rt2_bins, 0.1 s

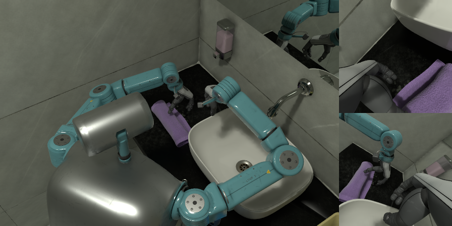R 541 -117 244, 0 0 -100, 81 59 0, 30, tips 15 24 124, 21 69 125, 4 70 126. L 624 58 71, -28 19 -94, -78 53 34, 86, tips 15 4 124, 21 -97 125, 4 -97 126. Base. Camera -313 -422 1235, 58 33 -75, 45 -89 -4

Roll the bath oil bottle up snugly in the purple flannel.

0 128 128 128 128 128 128 174 128 128 128 128 128 128 128 128 128 125 130 140 121 116 128 28 128 128 128 128 128 128 128 128 128 128 128 128
